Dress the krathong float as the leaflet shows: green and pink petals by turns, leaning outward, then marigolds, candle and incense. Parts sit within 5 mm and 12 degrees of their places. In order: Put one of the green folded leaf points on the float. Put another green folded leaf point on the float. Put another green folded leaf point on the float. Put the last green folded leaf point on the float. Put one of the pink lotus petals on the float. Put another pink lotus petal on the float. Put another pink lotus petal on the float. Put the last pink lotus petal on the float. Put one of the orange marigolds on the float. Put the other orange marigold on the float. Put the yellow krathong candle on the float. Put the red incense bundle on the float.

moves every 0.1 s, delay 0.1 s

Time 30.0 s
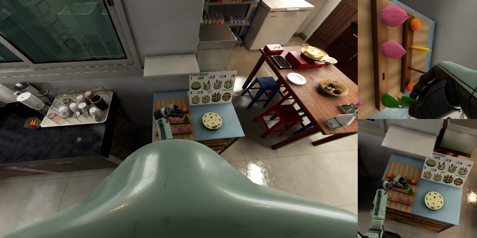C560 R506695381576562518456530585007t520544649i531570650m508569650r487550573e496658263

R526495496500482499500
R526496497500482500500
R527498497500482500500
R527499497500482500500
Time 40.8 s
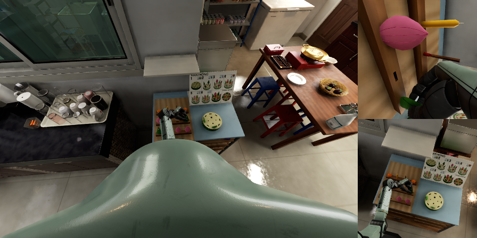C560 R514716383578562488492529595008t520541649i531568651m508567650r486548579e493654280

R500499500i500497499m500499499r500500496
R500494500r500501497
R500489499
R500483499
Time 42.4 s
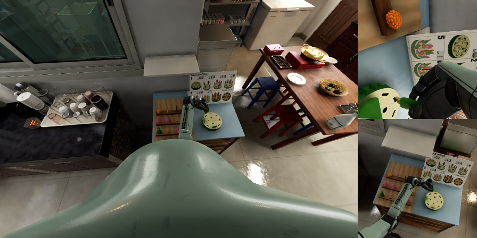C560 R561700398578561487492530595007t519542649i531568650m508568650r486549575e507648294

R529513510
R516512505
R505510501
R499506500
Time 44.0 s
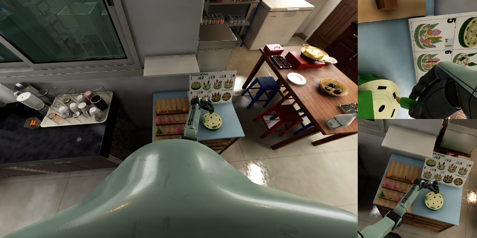C560 R569707401578561488491530595005t520543648i531567650m507567650r486551569e511645298

R498504503501500500500
R498504502
R499505500
R500505500
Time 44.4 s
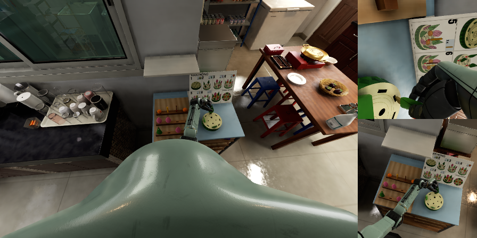C560 R569709402578562489491529595005t520543648i531567650m507567650r486552568e511645299

R500505500
R500505500
R500506500500499500500
R500506500
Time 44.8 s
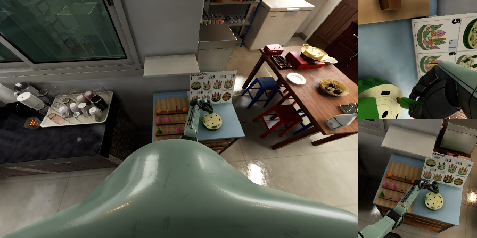C560 R569712402578562489491529595005t520543648i531567650m507567650r486552568e511645299

R500505500
R500505500
R500505500
R500505500
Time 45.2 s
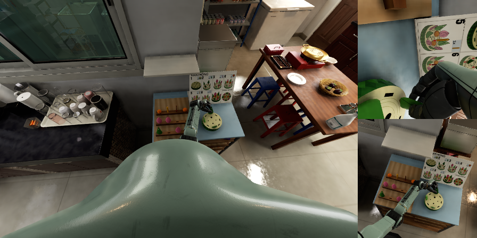C560 R569714402578561489490529595005t520543648i531567650m507567650r486552568e511644300

R500505500
hold
hold
Rt502512496i499494498m500494497
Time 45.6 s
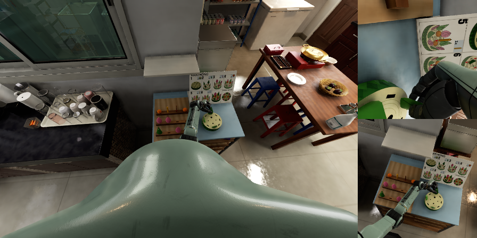C560 R569715402578561489490529595005t519543648i531567650m507567650r486552568e512644301

Rt501505499i500498499m500498499
Rt500499500i500501500m500501500
hold
Ri500501500m500501500
Rt501500500i500501500m500501500
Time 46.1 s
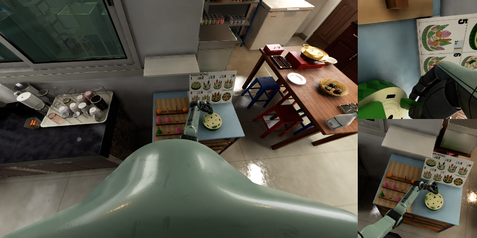C560 R569715402578562489490529595009t519541649i531568650m508568650r486552568e512644300

Rt500498500i500503500m500503500
Rt500494500i500508500m500508500r500499503
Rt500493500r500498507
Rt501497500r500497508
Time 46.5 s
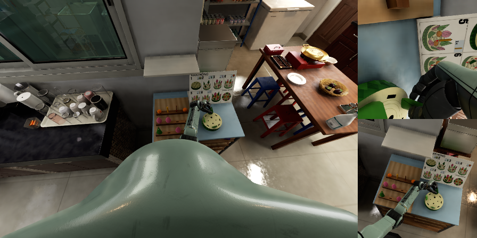C560 R569715402578562489490529595017t519537649i531573650m508574650r486551569e512644300

Rm500501500r500498508
hold
R500499500t500501500r500500503
R500494502r500500502
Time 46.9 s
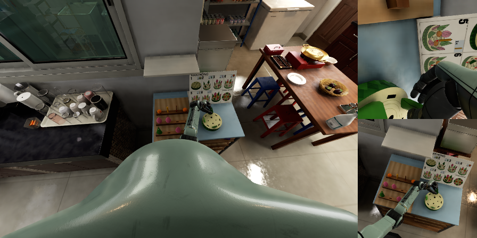C560 R569715402578562489490529595022t520536649i531576650m508577650r486548578e512644300

R499488504
R499479506
R499473508
R498471508
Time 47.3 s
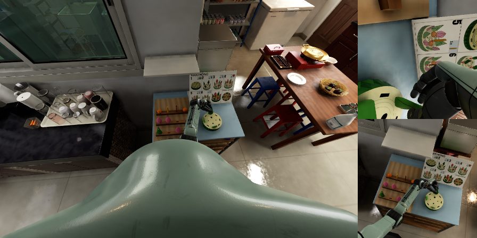C560 R569708404578562489490529595022t520536649i531576650m508576650r486548580e511644301

R496472507499501501500
R486476501499502503500
R475480495499502506500t500499500i500501500m501501500
R468486490498504510500
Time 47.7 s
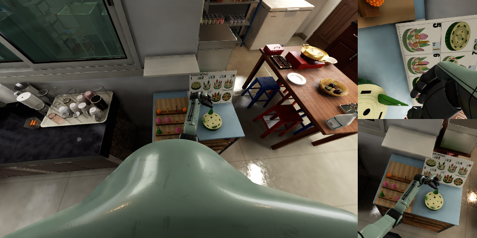C560 R564697406576564488490529595022t519536649i531577650m508576650r486548580e509644300

R465489488497506514500
R465493486496506517500
R466496486496506518500
R467497486497507518500
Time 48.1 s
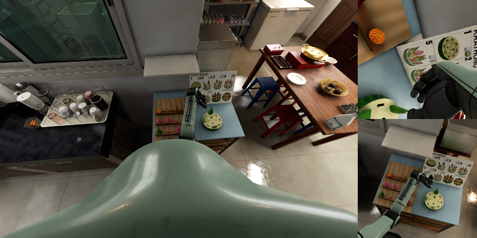C560 R548693400559578480491531595023t519535649i531577650m509577650r486548580e508645299

R467498485497507517500
R467499484497506517500
R467499484497506518500
R467500485497507518500
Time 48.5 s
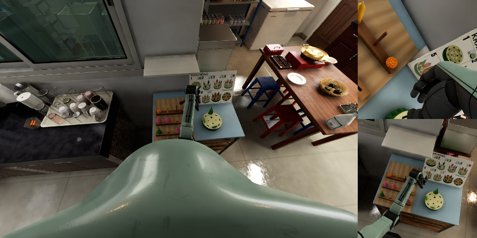C560 R533692393535590473491532594023t519535649i531577650m509577650r486548580e507646297

R467501485497507518500
R468501484497506518500
R468500484498506518500
R467500484498507518500
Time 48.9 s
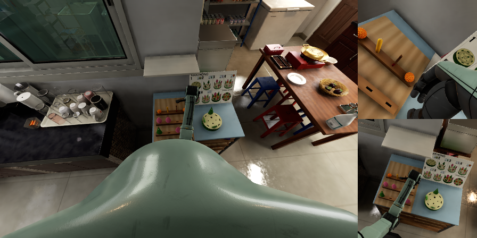C560 R517693386509594468491533594023t519535649i531577650m509577650r486548580e507648293

R467501484498507518500
R467501484498506518500
R467502484498506519500
R468502484498507519500
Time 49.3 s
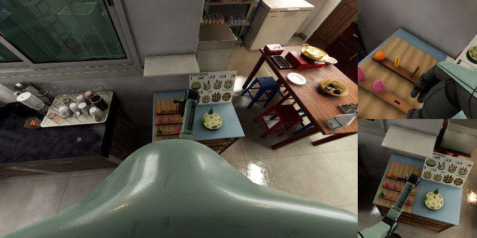C560 R501692379481592466491532594023t519535649i531577650m509577650r486548580e506652286

R468502483499507518500
R467502483499506518500
R466503483499506518500
R467504484499506518500
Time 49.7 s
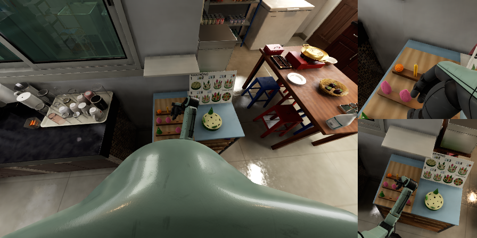C560 R485693372454583468491531594023t519535649i531577650m509577650r486548580e504655276

R467505483499506518500
R467506482500506517500
R467508482500505515500
R471511483500504511500
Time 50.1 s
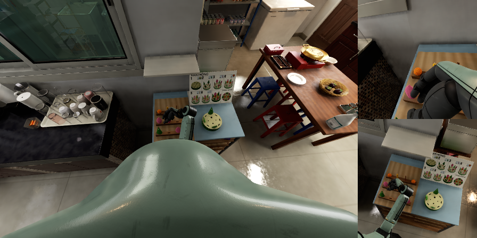C560 R469694364432568472491530595023t519535649i531577650m509577650r486548580e502658264

R476513485500503507500
R486513490
R495511494
R499506498500500501500
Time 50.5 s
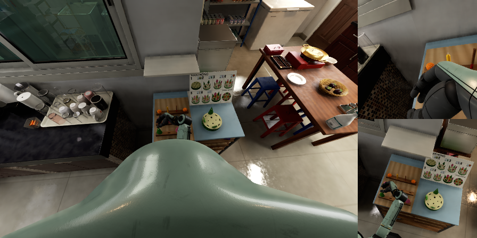C560 R461699359426562474492529595023t519535649i531577650m509577650r486548580e501659258

hold
hold
hold
R501506498
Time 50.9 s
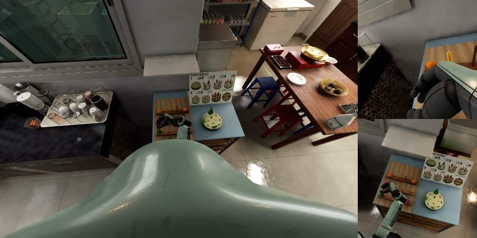C560 R461700358425561474491529595023t519535649i531577650m509577650r486548580e500659258

R501514496
R501523494
R501529492
R501527492
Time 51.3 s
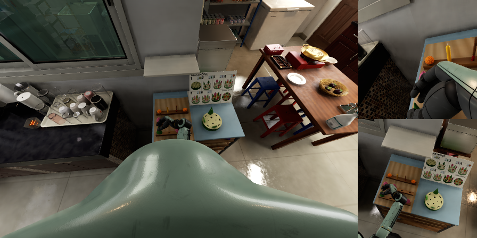C560 R461709356425561474491529595023t519535649i531577650m509577650r486548580e500659256

R501521493t500502500i500497500m500497500
R501514496t500506500i500494500m500494500
R501508497i500494500
R501504499t500505500i500494500m500494500
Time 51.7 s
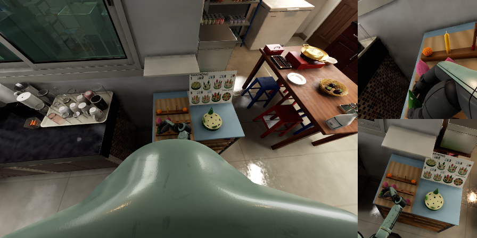C560 R461716354425561474491529595014t519539649i531573650m509572650r486548580e500659255

Rt500505500i500494500m500494500
Rt500505500i500494500m500494500
Rt500500499i500493499m499499499
Rt500503499i499498499m499497498
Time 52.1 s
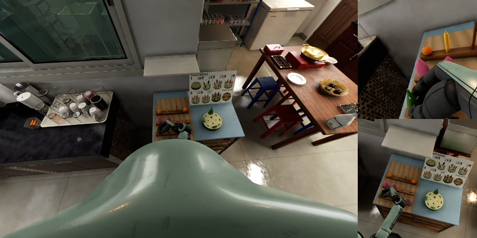C560 R461717354425561474491529595008t519541649i532567651m509569651r486548580e500659255

Rt500505498i499498499m499497498r500500498
Rt500506499i499500499r500500497
Rr500500496
R500499500i500498499
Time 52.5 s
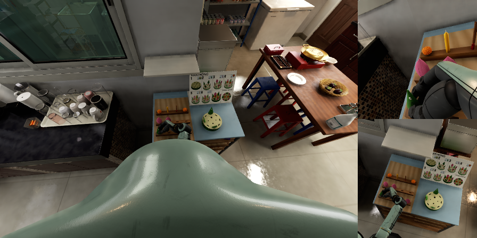C560 R461717354425561474491529595007t519542649i531567650m508569650r486548577e500659255

R500494499
R500488499r500501498
R500481500
R501476500500501500500
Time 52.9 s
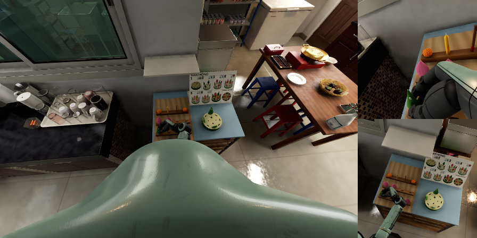C560 R461712353425562475491529595007t519542649i531567650m508569650r486549574e500659254

R505467501500502500500
R513459503499505500500
R526460505499510500500
R537467506500514500500
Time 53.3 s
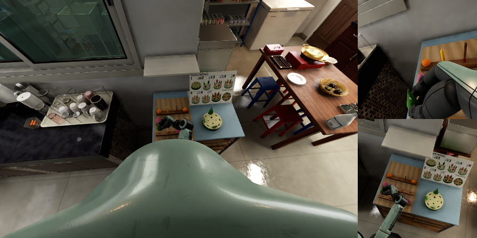C560 R468696355424562481501529596007t519542649i531567650m508569650r486549574e500659251

R546476507500516501500
R551486509500517501500
R553494510500518500500
R554498510500518500500
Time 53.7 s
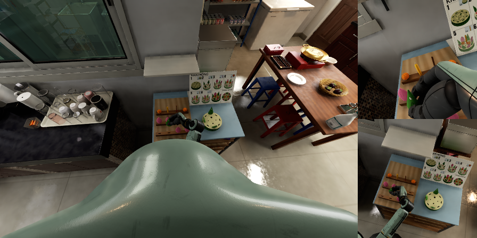C560 R489688359421561502525529592007t519542649i531567650m508569650r486549574e500659249

R554500510500518500500
R554501510500519500500
R554501510500519499500
R554500510499518499500
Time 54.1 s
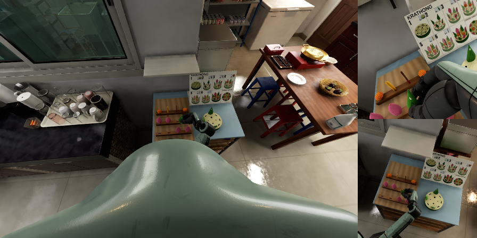C560 R513688365424561524549529582007t519542649i531567650m508569650r486549574e501659250

R554500510499518499500
R554501510500519499500
R553501510500519499500
R553501510500519500500
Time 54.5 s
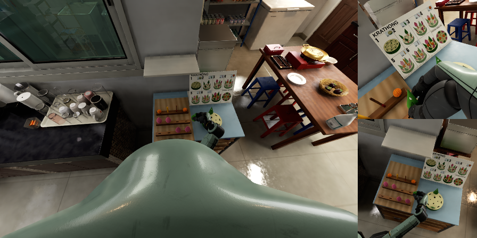C560 R536688370434561543570530565007t519542649i531567650m508569650r486549574e504659254

R553501510500519500500
R553500511500519499500
R553501511500520499500
R553502510500520499500
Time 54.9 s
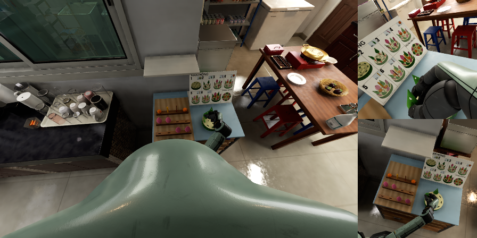C560 R560688375448561560585530543007t519542649i531567650m508569650r486549574e509658260

R552504511500519499500
R551508511500519499500
R548516510500518499500
R543523509499515499500
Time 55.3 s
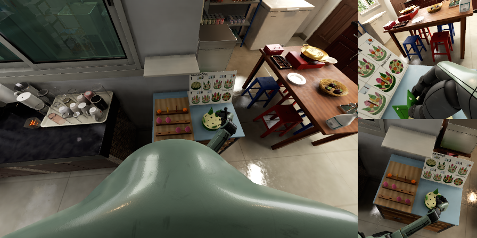C560 R583692380466561572593530519007t519542649i531567650m508569650r486549574e516656267

R530528507499510499500
R517529504500506499500
R507524501
R502515500500502499500
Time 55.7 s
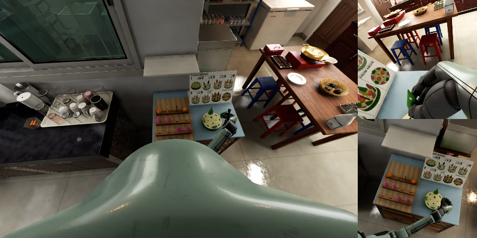C560 R592703382473561574595530510007t519542649i531567650m508569650r486549574e520654271

R500508499
hold
hold
hold
R500503501t501509497i499496499m500496499
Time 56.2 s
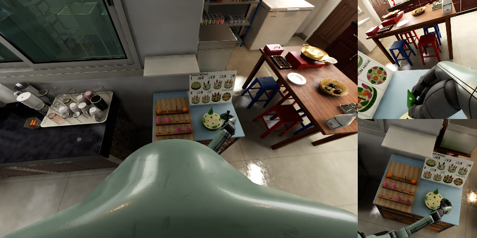C560 R592705382474561575595529509007t519542649i531567650m508569650r486549574e520655271

R500506501t501515495i498494498m500493497r500500498
R500505500t502518494i498492497m500492496r500501497
Rr500501497
Rm499492497r500501497
